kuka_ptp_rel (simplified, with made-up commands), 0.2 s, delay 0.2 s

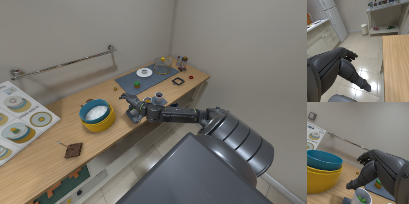R joints 7 52 -34 129 -20 -41 86, 503 -163 143, 63 35 -69, 76 -9 64, 71, tips 12 -2 105, 18 81 105, 3 81 105, -11 82 103, -23 82 89. L joints -40 142 11 139 -99 76 34, 340 361 152, 36 20 -91, 59 -81 5, 81, tips 13 10 103, 18 -89 104, 3 -90 105, -11 -90 102, -24 -88 86. Torso joints 741. Base. Head -40 49. Camera 113 -51 589, 51 -43 -75, -64 -77 0

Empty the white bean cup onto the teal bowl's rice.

R: PTP_REL {A1 -8.56, A2 0.05, A3 8.87, A4 0.14, A5 -0.69, A6 -0.31, A7 9.20}
R: GRIP(70.5)
L: PTP_REL {A1 -0.11, A2 0.01, A3 0.00, A4 -0.04, A5 -0.07, A6 -0.03, A7 0.05}
